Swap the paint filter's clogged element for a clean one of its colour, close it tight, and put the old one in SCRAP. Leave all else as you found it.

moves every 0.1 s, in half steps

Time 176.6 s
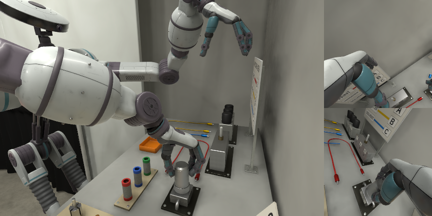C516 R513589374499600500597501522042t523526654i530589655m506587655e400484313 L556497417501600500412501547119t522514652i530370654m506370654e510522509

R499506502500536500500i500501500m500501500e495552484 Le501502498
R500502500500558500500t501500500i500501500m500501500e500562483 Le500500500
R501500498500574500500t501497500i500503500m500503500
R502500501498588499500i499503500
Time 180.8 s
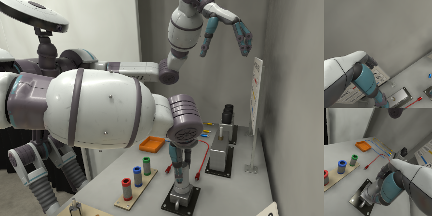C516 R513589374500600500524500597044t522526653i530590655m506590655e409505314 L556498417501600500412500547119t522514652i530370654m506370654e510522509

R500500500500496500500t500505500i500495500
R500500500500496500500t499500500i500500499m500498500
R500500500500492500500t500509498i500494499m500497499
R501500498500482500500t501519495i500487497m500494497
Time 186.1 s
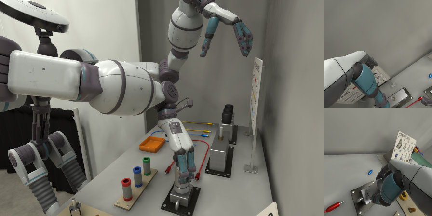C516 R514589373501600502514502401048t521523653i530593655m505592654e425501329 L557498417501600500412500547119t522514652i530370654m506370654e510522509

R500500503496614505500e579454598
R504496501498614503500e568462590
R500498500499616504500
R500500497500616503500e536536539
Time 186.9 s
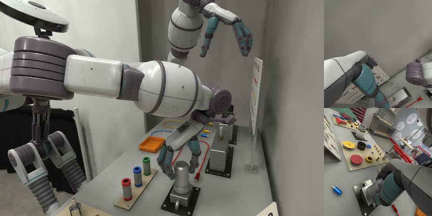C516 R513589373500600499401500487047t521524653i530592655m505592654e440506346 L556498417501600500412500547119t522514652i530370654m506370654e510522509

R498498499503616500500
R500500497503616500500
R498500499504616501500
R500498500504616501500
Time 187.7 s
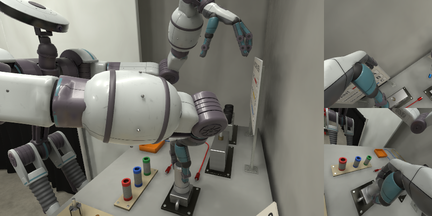C516 R513589373499600498488502599047t521524653i530592655m505592654e418509321 L556498417501600500412500547119t522514652i530370654m506370654e510522509

R499496502505580496500
R499496502505538496500
hold
hold
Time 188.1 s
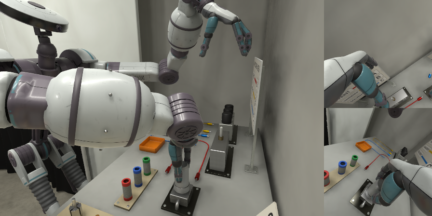C516 R513589374499600500524500597047t521524653i530592655m505592654e409505314 L556498417501600500412500547119t522514652i530370654m506370654e510522509

hold
hold
Ri500498499
R500500500500498500500t500504500i500494499m500496500
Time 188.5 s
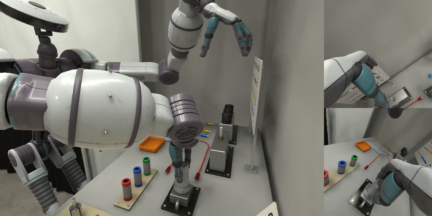C516 R513589374500600500524500597047t521524653i530591655m505592654e409506314 L556498417501600500412500547119t522514652i530370654m506370654e510522509

R500500500500496500500i500495500
R500500500500496500500t500504500i500501500m500496500
R501500498500492500500t500499500m500496500
R501500498498482499500t500504499i500496499m500499500
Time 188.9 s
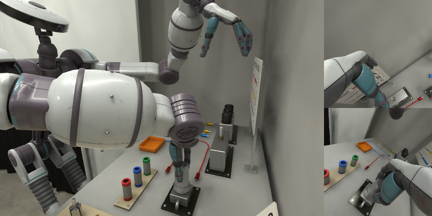C516 R513589374500600500520500598042t521527653i530591655m505588654e409506314 L556498417501600500412500547119t522514652i530370654m506370654e510522509

R501502498498448499500t501514497i499488498m501496499
R500502500500412500500t502523495i499483497m501493498
R500502500499390502500t502523494i500481496m501491497
R502502501499386502500t502524494i500482496m500491497
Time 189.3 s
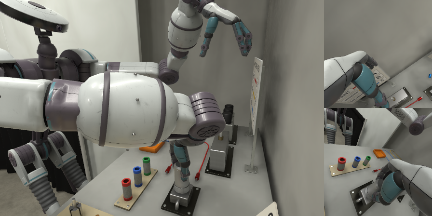C516 R513589373501600501470499595038t522529653i530588654m506587654e420511323 L556498417501600500412500547119t522514652i530370654m506370654e510522509

R500502500496384502500e591500589
R500502500496384502500
R500502500494384501500
R500502500494386501500
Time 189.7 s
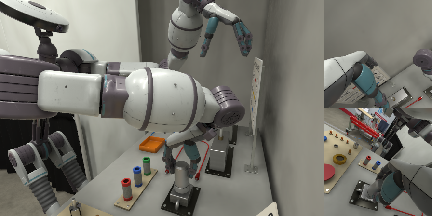C516 R513588373501600502411500546038t521529653i530587654m505587654e435511339 L556498417500600500412500547119t522514652i530370654m506370654e510522509

R500504500494384501500e536472552
R499504502496384499500e525448541
R499502502496384499500e515432531
R497502500496384499500
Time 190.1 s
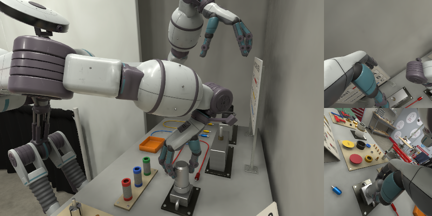C516 R514588373501600501405501469038t522528653i530587654m505586654e440502347 L556498417500600500412500547119t522514652i530370654m506370654e510522509

R498504499497384500500e488444496
R498504499497384500500
R498504499498384499500
R497502498498384499500e457448461
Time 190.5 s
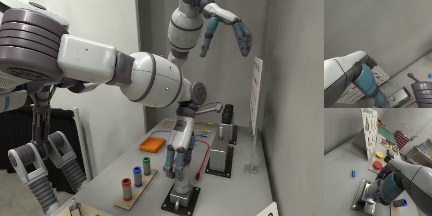C516 R514588374499600500456500410038t522528653i530587654m505586654e437492344 L556498418500600500412500547119t522514652i530370654m506370654e510523509

R497504498500386497500e443462443
R497504498500386497500
R497504498501384498500
R497502498501384498500
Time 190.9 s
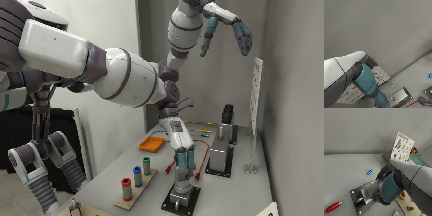C516 R514588374499600500532500405038t522528653i530587654m505586654e426485333 L556498418501600500412500547119t522514652i530370654m506370654e510522509

R497502498501384498500
R497500498501386498500e407490427
R497498498502390497500
R497498498502396497500t500526493e420500443
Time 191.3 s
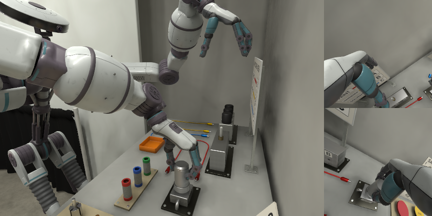C516 R514588374499600499589501455038t523528653i531587654m505586654e410484320 L556498417500600500412500547119t522514652i530370654m506370654e510523509

R498496496502410497500
R498496496504428498500
R497498498503440500500e476488489
R500496497503444500500
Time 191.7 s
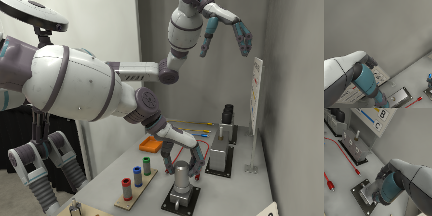C516 R513588374499600499600501507038t523529653i531588655m505586654e402482314 L556498417501600500412500547119t522514652i530370654m506370654e510522509

R500496497503456500500
hold
R500496497501494498500
hold
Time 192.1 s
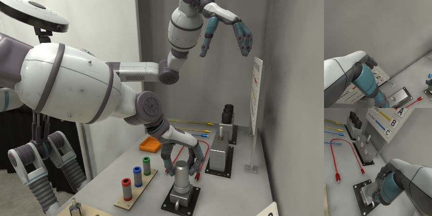C516 R513588374500600500596501526038t522529653i531588655m505586654e401481314 L556498417501600500412500547119t522514652i530370654m506370654e510522509

Rt499525494m501493498
Rt499518496i499488497m501495498
R500498497500502500500t500505499i500497499m500498499
R500500497500506500500t501500500i500501500m499500500e493510492
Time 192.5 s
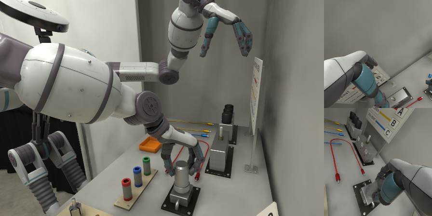C516 R513588374500600499597500526039t522528653i531588655m505587654e401481314 L556498417501600500412500547119t522514652i530370654m506370654e510522509

R500502497500510500500t500499500m500501500e491520488
R498504499503518500500m500501500e495534486
R500504500502538501500t500499500i500501500m500501500e494554481 Le499496504
R502500501500560500500t500497500i500502500m500503500e498580479
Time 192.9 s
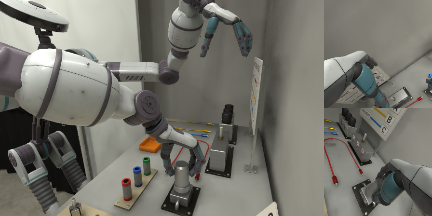C516 R514588374500600500599500513043t522526653i531590655m505588654e399487312 L557497417501600500412501547119t522514652i530370654m506370654e510521509

R497508500500578500500m500502500e514580491
R503500500498588499500e536546512
R506490502498594499500
R497510508499596502500m500501500
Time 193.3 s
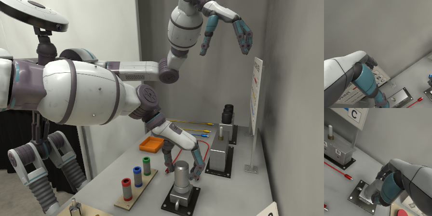C516 R513589373499600501590501456048t522523653i531593655m505590654e405499313 L556498417501600500412500547119t522514652i530370654m506370654e510522509

R502500504497596500500t500501500i499499500e578504553
R503500502497596500500
R502500501496576502500t499500500m501501500
R500498503496542502500
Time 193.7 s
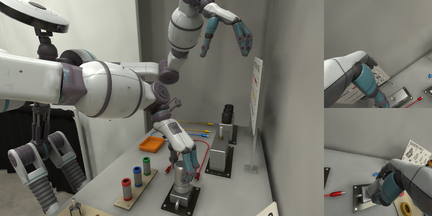C516 R514589374501600501548501412047t522524653i530592655m505592654e419501322 L557498417500600500412500547119t522514652i530370654m506370654e510522509

R499500502
hold
hold
hold
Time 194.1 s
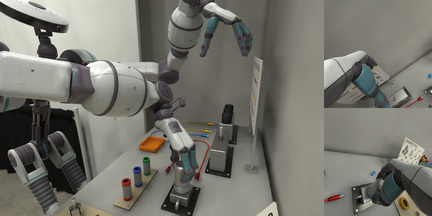C516 R513588374500600500542500409048t521524653i530592655m506592654e421501324 L556498417501600500412500547119t522514652i530370654m506370654e510522509

hold
R502502501
hold
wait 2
Rt500502500i500498500m500499500
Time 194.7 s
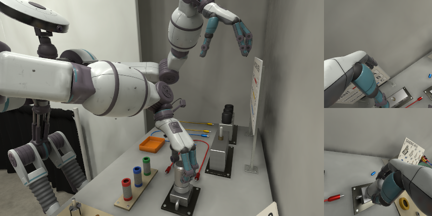C516 R514589374500600500543500410048t521524653i530592655m506592654e421501324 L556498417501600500412500547119t522514652i530370654m506370654e510522509

R500500500500498500500t500505500i500494500m500495500
R500500500500496500500
R501500498500494500500t500499500i500498500m500495500
R501500498500492500500t500499500i500500499m500495500
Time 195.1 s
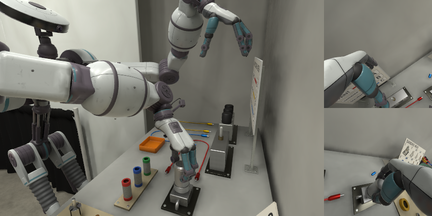C516 R514589374500600500545500411042t522525653i530588655m506587654e420500324 L556498417501600500412500547119t522514652i530370654m506370654e510522509

R500500500500484500500
R499500502500456500500t500505500i500496500m500500499
R499500502501426498500t501515498i500489499m500498499e440488456
R497498500501408498500t501524495i499484497m500494498
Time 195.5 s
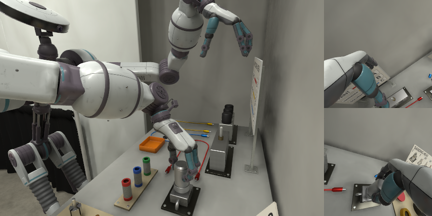C516 R514589374499600499567500426040t522526653i530587655m506586654e415499319 L557498417500600500412500547119t522514652i530370654m506370654e510522509

R498496499501404498500t501526493i499483495m500492497
R498496499503404500500t501527493i499481495m501490497
R498494499503404500500e436490462
R498492499503414500500e454472478
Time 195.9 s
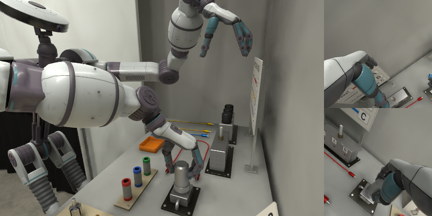C516 R514589374499600499599501483038t522528653i530587655m506585654e402498311 L557498417501600500412500547119t522514652i530370654m506370654e510522510

R498492499504426498500e468468489
R498492499504440498500e484482495
R500492497501462498500e491494496
R501492498501484498500e497502498
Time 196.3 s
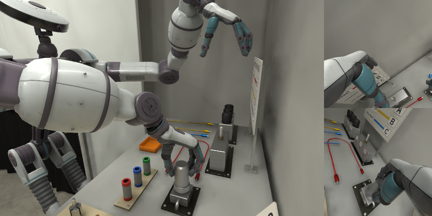C516 R513589374500600499597500525038t522528653i530587655m506585654e398494309 L556498417500600500412500547119t522514652i530370654m506370654e510523509

Re494494498
Rt500523494i499483495m500491497
Rt501525494i499482495
R499496502t501524494
